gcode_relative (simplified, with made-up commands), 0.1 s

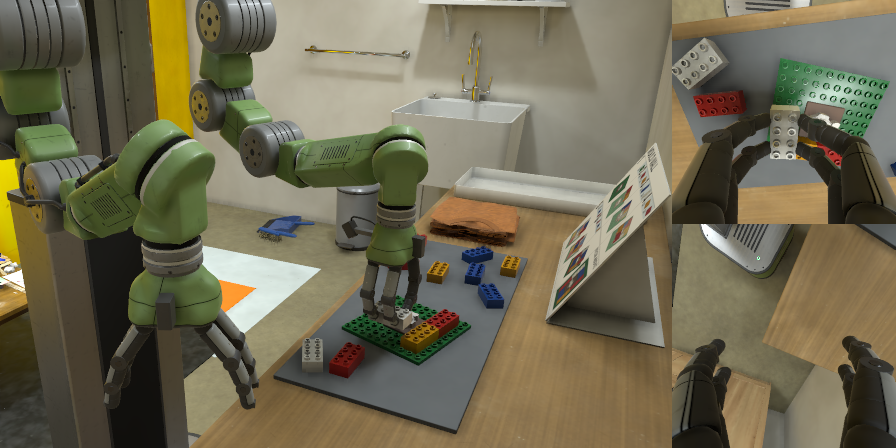R 431 -282 927, 0 0 -100, 82 57 0, 126, tips 18 -74 147, 18 74 147, -18 74 147, -18 -74 147. L 481 108 871, 0 0 -100, -3 100 0, 25, tips 19 21 146, 18 -20 147, -18 -21 146, -18 20 146. Base. Camera 880 -659 1333, -52 78 -35, 83 56 2

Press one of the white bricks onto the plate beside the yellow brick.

T2 G91 G1 X-1.8 Y2.5 Z-2.1 A0.0 B0.0 C-1.8 S9.9
